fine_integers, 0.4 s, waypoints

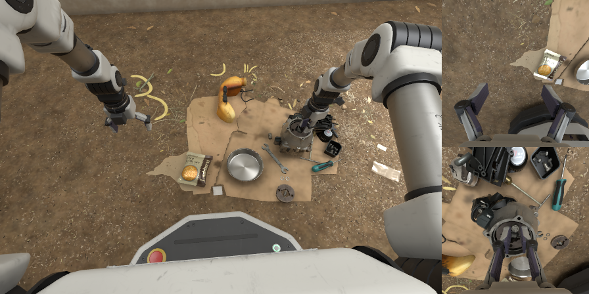R 608 -378 149, 0 0 -100, -97 -26 0, 20. L 563 248 271, 0 0 -100, 0 -100 0, 96. Camera 120 -6 900, 49 -4 -87, -8 -100 0
60827,-37827,14900,-24899,19129,90,1952,56291,24755,27124,-31400,6,14,9600

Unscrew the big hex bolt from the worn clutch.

61352,-37829,14840,-17006,26470,65,1887,56293,24737,27125,-31405,3,-3,9600
